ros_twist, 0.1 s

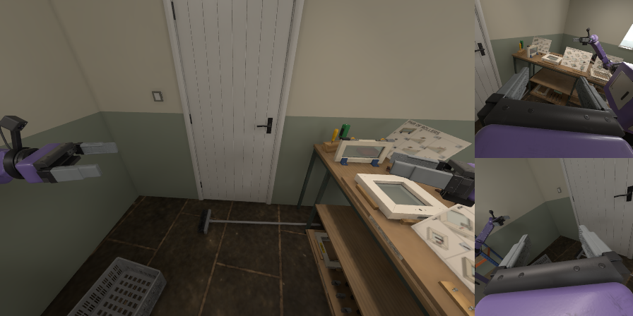R 443 -349 1323, 66 75 -7, 72 -66 -21, 94. L 455 338 1316, 29 -96 -7, -96 -29 -2, 94. Base. Head 2 32. Camera 139 4 1521, 85 2 -53, 3 -100 0

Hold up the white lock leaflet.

right_twist: {linear: {x: 0.000, y: 0.000, z: 0.000}, angular: {x: 0.00, y: 0.00, z: 0.00}}
right_gripper: {position: 0.094}
left_twist: {linear: {x: 0.000, y: 0.000, z: 0.000}, angular: {x: 0.00, y: 0.00, z: 0.00}}
left_gripper: {position: 0.094}
cmd_vel: {linear: {x: 0.275, y: -0.008}, angular: {z: -0.65}}
head: {pan: 0.00, tilt: 0.00}
